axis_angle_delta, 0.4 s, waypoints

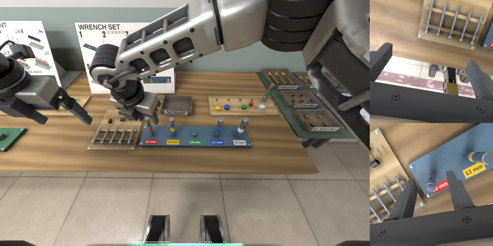R 409 121 102, 25 -7 -97, -28 -96 0, 44. L 349 314 168, 17 0 -99, -1 -100 0, 110. Base. Head 0 50. Camera 117 0 428, 64 0 -77, 0 -100 0

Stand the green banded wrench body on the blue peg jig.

right position: 2.9 -6.9 3.6
left position: 0.0 0.0 0.0
base: 0.0 0.0 0.0
